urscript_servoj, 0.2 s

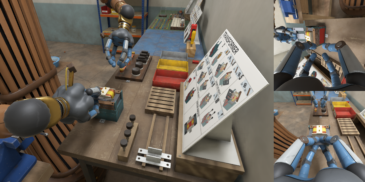R joints 99 30 -97 115 93 -94 63, 471 -167 165, -7 87 -48, 73 -28 -62, 7, tips 0 -13 179, 13 -1 177, -2 13 178, -14 1 178. L joints 81 66 -114 134 81 -52 9, 448 102 186, 6 -71 -70, -74 44 -50, 35, tips 0 28 179, 27 0 179, 0 -28 179, -28 0 178. Torso joints 471. Base. Camera 788 -573 542, -27 77 -58, 95 32 0
servoj([1.7225, 0.5249, -1.6968, 2.0039, 1.6172, -1.6377, 1.1021]) # right
rq_move(246) # right
set_thumb([0.000, -0.013, 0.179]) # right
set_index([0.013, -0.001, 0.177]) # right
set_middle([-0.002, 0.013, 0.178]) # right
set_ring([-0.014, 0.001, 0.178]) # right
servoj([1.4157, 1.1573, -1.9901, 2.3404, 1.4212, -0.8999, 0.1533]) # left
rq_move(209) # left
set_thumb([0.000, 0.028, 0.179]) # left
set_index([0.027, 0.000, 0.179]) # left
set_middle([0.000, -0.028, 0.179]) # left
set_ring([-0.028, 0.000, 0.178]) # left
set_torso([0.471])
set_base([0.000, 0.000, 0.0000])

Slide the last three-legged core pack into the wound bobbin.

servoj([1.7283, 0.5205, -1.6989, 1.9996, 1.6248, -1.6382, 1.0952]) # right
rq_move(255) # right
set_thumb([-0.001, -0.001, 0.172]) # right
set_index([0.002, 0.008, 0.170]) # right
set_middle([0.005, -0.003, 0.168]) # right
set_ring([0.002, -0.009, 0.168]) # right
rq_move(208) # left
set_thumb([0.000, 0.027, 0.179]) # left
set_index([0.028, 0.000, 0.179]) # left
set_ring([-0.027, 0.000, 0.179]) # left
